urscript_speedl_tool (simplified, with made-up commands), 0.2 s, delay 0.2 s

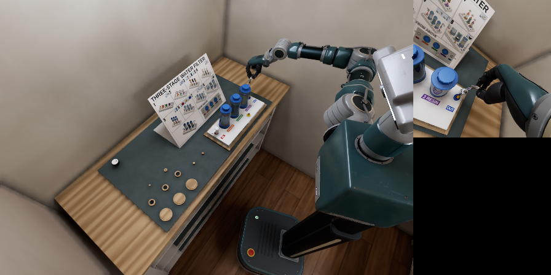R 246 769 932, -1 100 0, -80 -1 60, 4, tips 15 38 124, 24 57 125, 6 58 124, -10 43 56, -22 42 51. Base. Camera 954, 0 82 57, 100 0 0

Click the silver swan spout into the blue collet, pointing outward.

speedl(in_tool([0.008, -0.039, 0.005, 0.03, 0.04, -0.04]), a=5)
rq_move(255)
set_thumb([0.000, 0.000, 0.000])
set_index([0.000, 0.000, 0.000])
set_middle([0.000, 0.000, 0.000])
set_ring([0.000, 0.000, 0.000])
set_little([0.000, 0.000, 0.000])
set_base([0.000, 0.000, 0.00])
